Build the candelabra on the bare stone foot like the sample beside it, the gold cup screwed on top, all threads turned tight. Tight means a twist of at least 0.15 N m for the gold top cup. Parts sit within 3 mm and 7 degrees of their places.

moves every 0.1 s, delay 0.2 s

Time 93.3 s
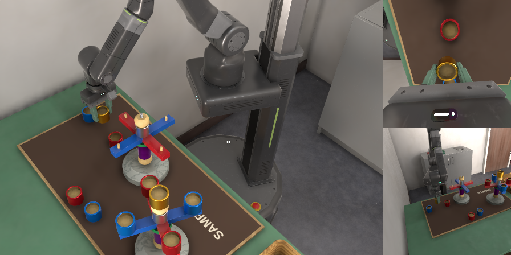C546 R430762518500600500430500428047e480626531

R517455483500491499500
R520458479500489499500
R522460476500487500500
R525463474500486500500
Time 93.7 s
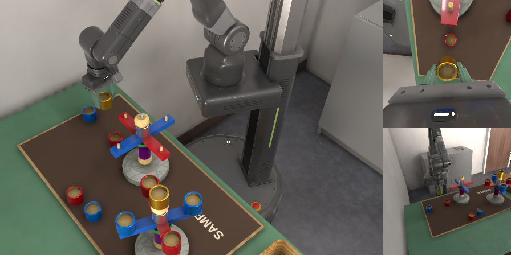C546 R436741511500600500439500421047e496616537

R527467472500485500500
R528470470499484500500
R529471469499484499500
R530472469500484499500
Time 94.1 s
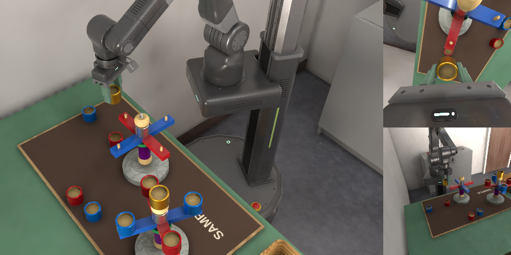C546 R447725500499600501457500410047e509611540

R530473468500484500500
R530480468500483500500
R529489469499483499500
R520504479499489499500
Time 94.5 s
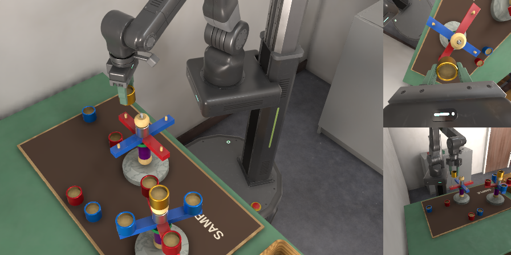C546 R460713485499600500481500402047e518608542

R509515491500495500500
R503513498500498500500
hold
hold
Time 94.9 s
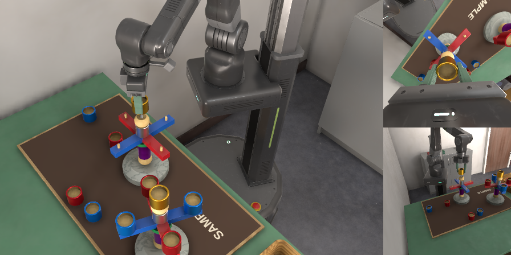C546 R468713476500600500498500400047e520609538

hold
R500501501
R500503501
R500504501
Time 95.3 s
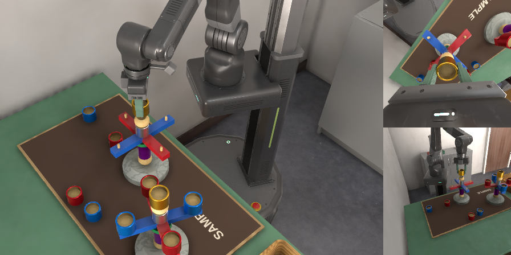C546 R469714475500600500499500400047e520609537

R500505502
R500505502
R500505501
R500504501
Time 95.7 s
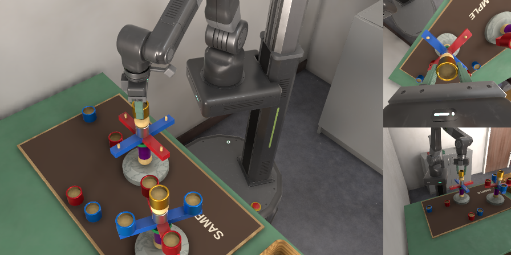C546 R469717476500600500499500400047e519610537

hold
hold
R500500501500523500500
R500500501500545500500
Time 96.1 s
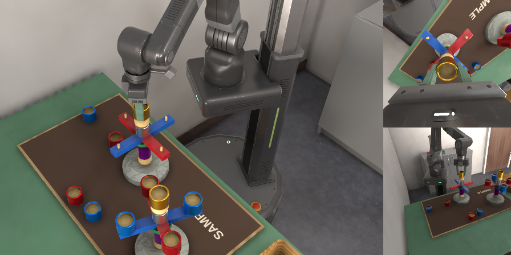C546 R469718476500600500499500400047e519610536

R500500501499553500500
R500500501499553500500
R500500501499553500500
R500500501499554500500
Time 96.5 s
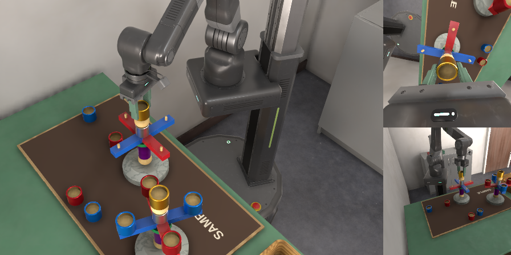C546 R469718476500600500439500421047e519610536

R500500501499554500500
R500500501499553500500
R500500501500553500500
R500500501500554500500
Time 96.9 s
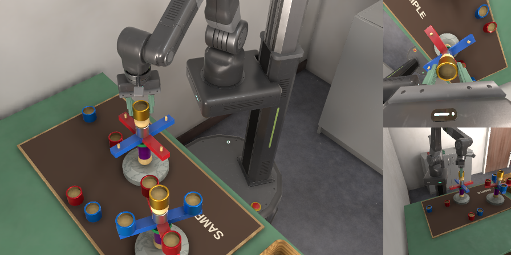C546 R469718475500600500400500490047e519610536

R500500501499554500500
R500500501500553500500
R500500501500553500500
R500500501500553500500
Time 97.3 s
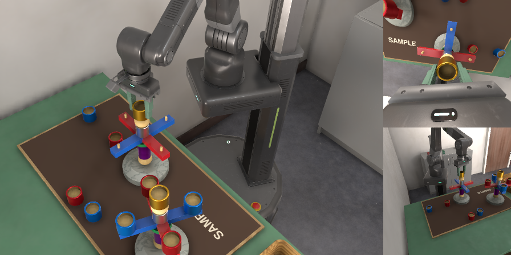C546 R469718475500600500425500566047e519610536

R500500501500554500500
R501500501500554500500
R501500501500553500500
R500500501500553500500
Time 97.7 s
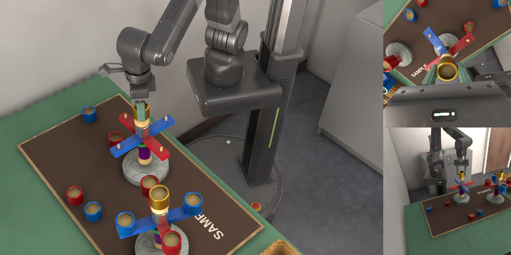C546 R469718476500600500497500600047e518610536

R500500501500554500500
R500500501500554500500
R500500500500553500500
R500500500500553500500
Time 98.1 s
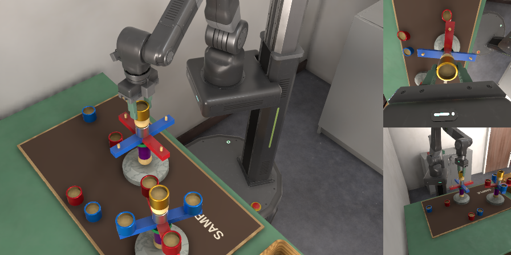C546 R469718476500600500570500571047e519610536

R500500500500554500500
R500500500500550500500
R500500500500531500500
hold
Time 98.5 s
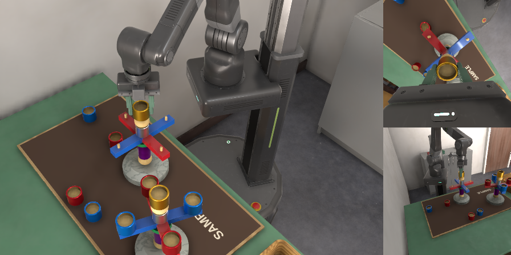C546 R469718476500600500600500498047e519610536

hold
hold
R500500500500500500510
R500500500500500500509
hold
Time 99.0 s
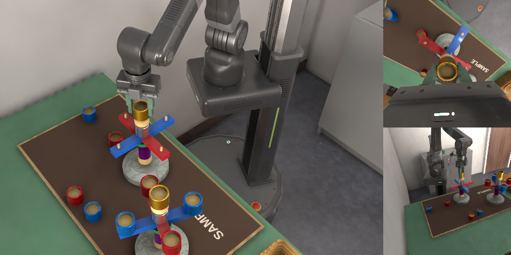C546 R469718476500600500598500480047e519610536

hold
R500500501500486500500
R500500502500463500500
R500499502500448500500
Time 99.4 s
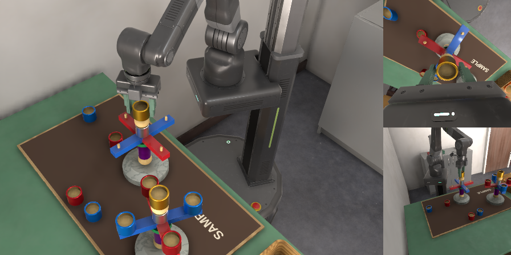C546 R469718475500600500598500482056e518610536

R500499501500443500500
R501499501500442500500
R501500501500442500500
R500499501500442500500
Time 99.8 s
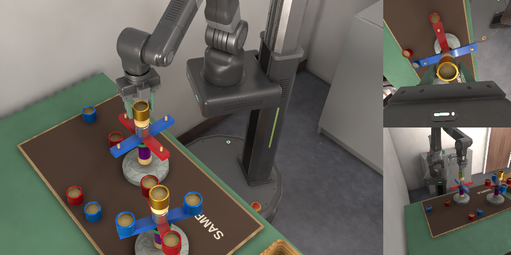C546 R469718475500600500582500557056e518610536

R500499501500443500500
R500499501500443500500
R500500501500442500500
R500500501500442500500
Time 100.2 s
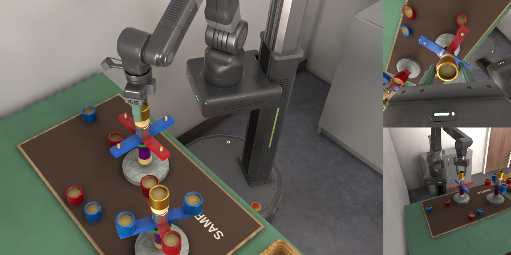C546 R469718475500600500509500600056e519610536

R500500502500443500500
R501499502500443500500
R501499501500442500500
R500499501500442500500
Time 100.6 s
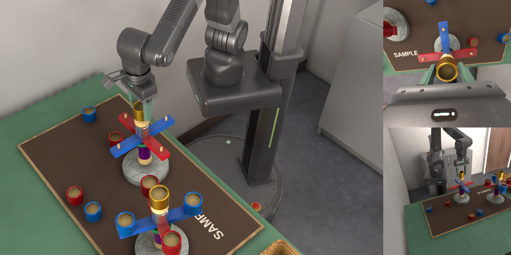C546 R469719476500600500429500570056e518610536

R500499501500442500500
R500500501500442500500
R500500501500443500500
R500499501500443500500
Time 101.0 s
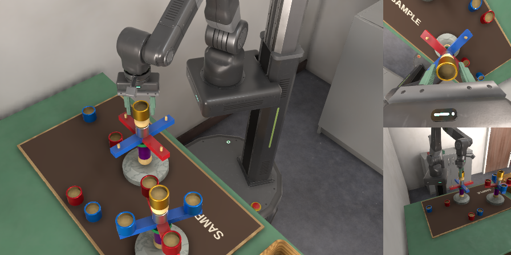C546 R469718475500600500401500490056e519610536

R500499501500442501500
R500500501500442501500
R501500501500443500500
R501499501500443500500
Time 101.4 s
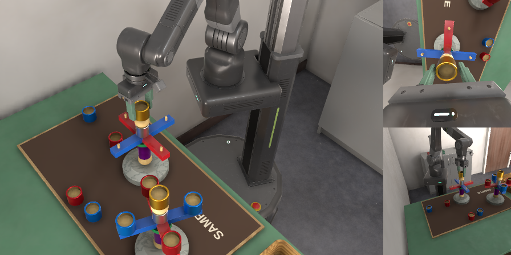C546 R468718475500600500445500417056e518610536

R500499501500442500500
R500499502500442500500
R500500501500442500500
R500499501500456500460
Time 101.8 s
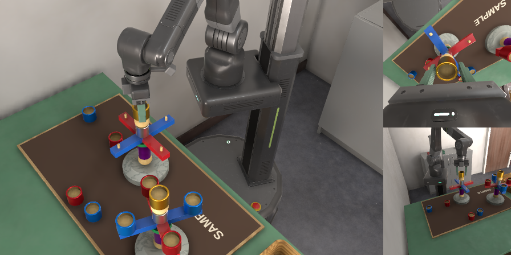C546 R469718475500600500529500404056e519610536

R500499501500479500460
R500499501500495500460
R501500501500500500460
R501500501499500500490
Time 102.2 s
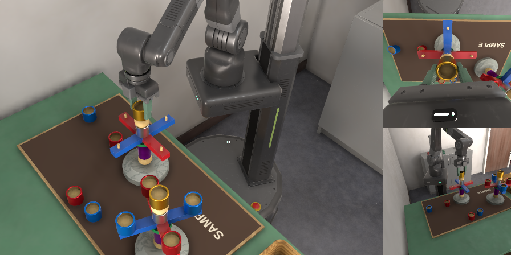C546 R469718475500600500573500431047e519610536

R501500501500500500490
R501500501500500500490
hold
hold
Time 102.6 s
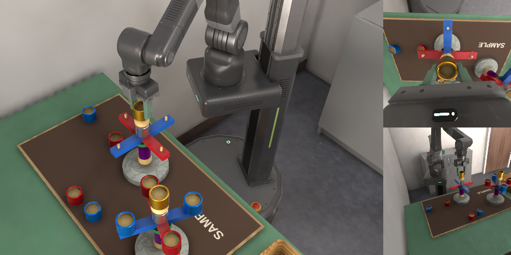C546 R469718475500600500573500431047e519610536

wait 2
R500500501500525500500
R500500501500549500500
R501500501500557500500
R501500501499558500500
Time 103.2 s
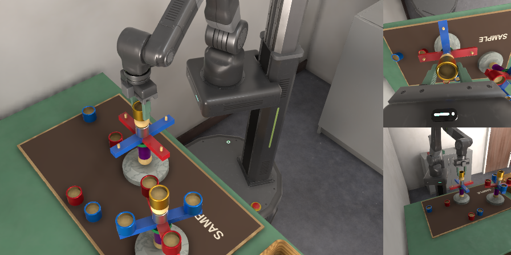C546 R468718475500600500552500415047e519610536

R501500501499558500500
R501500501500557500500
R501500501499557500500
R501500500499558500500
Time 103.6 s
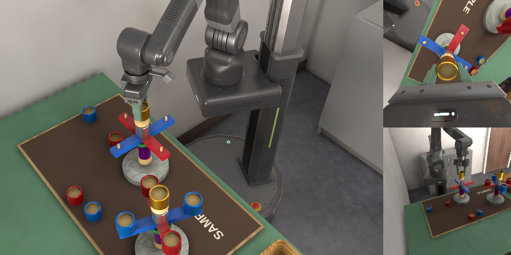C546 R468718476500600500468500405047e519610536

R501500500500558500500
R500500500499558500500
R500500500499558500500
R500500500500558500500
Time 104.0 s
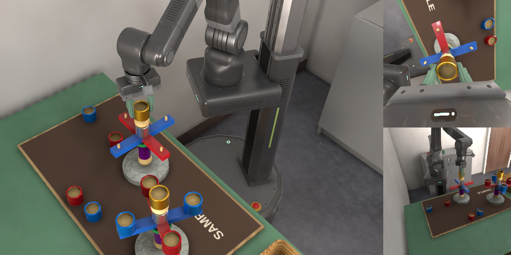C546 R469719476500600500407500464047e518610536

R500500500500557500500
R500500500500557500500
R500500500500558500500
R499500500500558501500
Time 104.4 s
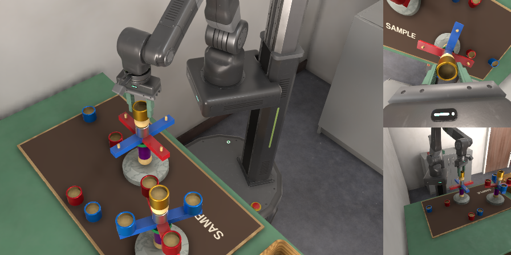C546 R469719476500600500413500549047e518610536

R499500500500558501500
R499500500500558500500
R499500501500558500500
R499500501500557500500
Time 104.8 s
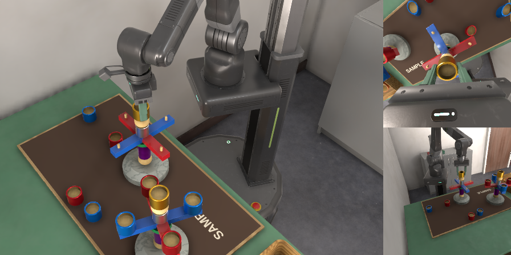C546 R469719476500600500483500599047e518610536

R499500501500557500500
R499500501500558500500
R499500501500558500500
R500500501500558500500
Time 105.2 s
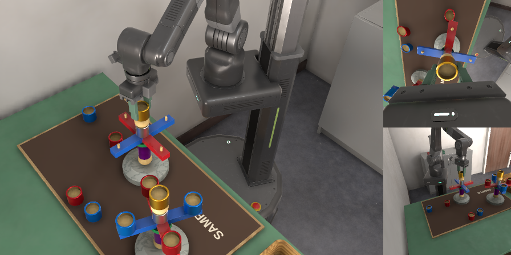C546 R469719475500600500565500576047e518610536

R500500501500558500500
R500500502500553500500
R500500502500533500500
R500500502500512500500
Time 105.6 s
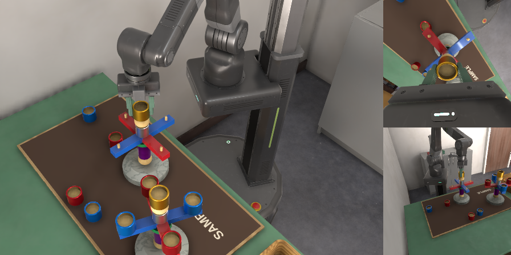C546 R469719475500600500600500499047e518610536

hold
hold
R500500501500500500510
R500500501500500500509
hold
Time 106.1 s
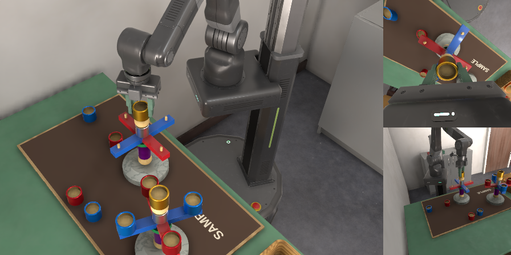C546 R469719475500600500598500479047e518610536

hold
R500499501500495500500
R500499501500475500500
R500499501500454500500
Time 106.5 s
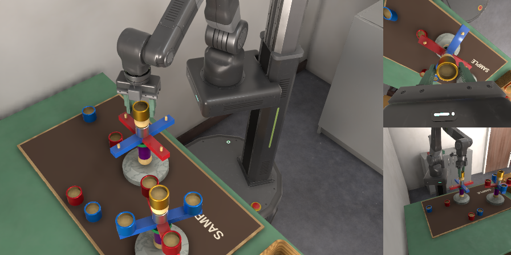C546 R469719475500600500598500479056e518610535

R501499501500445500500
R501500502500443500500
R500500502500442500500
R500499501500442500500
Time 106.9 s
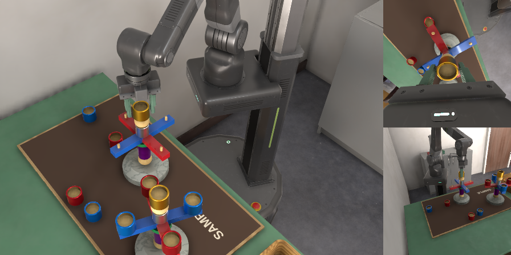C546 R469719475500600500593500537056e518610535

R500499501500442500500
R500499501500442500500
R500500501500442500500
R500500501500443500500
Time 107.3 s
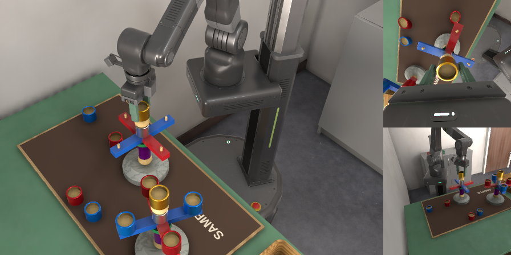C546 R469719475500600500530500595056e518610536

R501499501500443500500
R501499501500442500500
R500499501500442500500
R500500501500442500500
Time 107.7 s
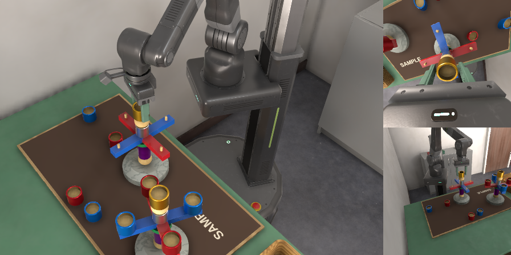C546 R469719475500600500446500584056e518610536

R500500501500442500500
R500499501500443500500
R500499501500443500500
R500500502500442501500
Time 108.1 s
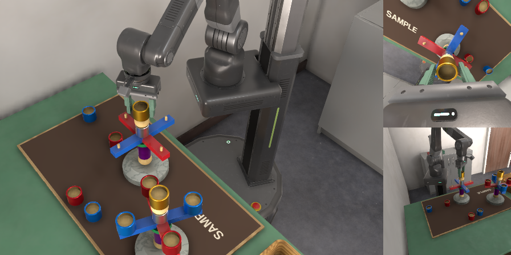C546 R469719475500600500401500511056e518610535

R500500502500442501500
R501499501500442500500
R501499501500442500500
R500499501500443500500
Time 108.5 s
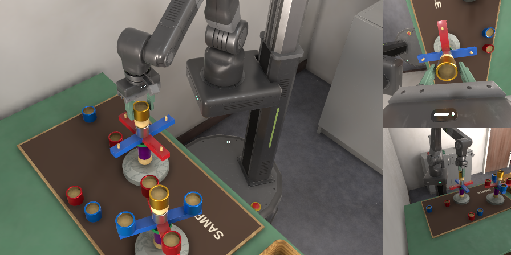C546 R468719476500600500428500431056e518610536

R500499501500443500500
R500500501500442500500
R500500501500442500500
R500499501500447500460
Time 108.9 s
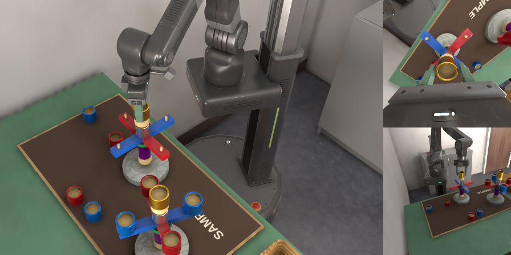C546 R469719475500600500507500400056e518610536

R500499501500467500460
R501499501500488500460
R501500501500498500460
R501500501499500500490
